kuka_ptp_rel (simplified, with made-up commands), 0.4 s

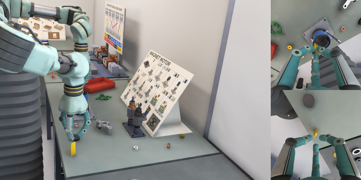R joints 95 84 -124 134 -134 82 -94, 284 -389 886, 0 0 -100, 57 -82 0, 23, tips 0 -20 146, 17 10 146, -17 10 146. L joints 83 9 -94 111 -131 102 -25, 377 -46 939, -1 -5 -100, -8 -100 5, 5, tips 0 10 147, 10 -6 147, -9 -5 147. Torso joints 417. Base. Camera 136 -1222 1378, 37 86 -36, 93 -37 8

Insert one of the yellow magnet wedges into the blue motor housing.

R: GRIP(24.0)
L: PTP_REL {A1 -1.19, A2 -0.02, A3 -0.99, A4 -0.47, A5 -1.03, A6 -1.02, A7 0.23}
L: GRIP(0.0)
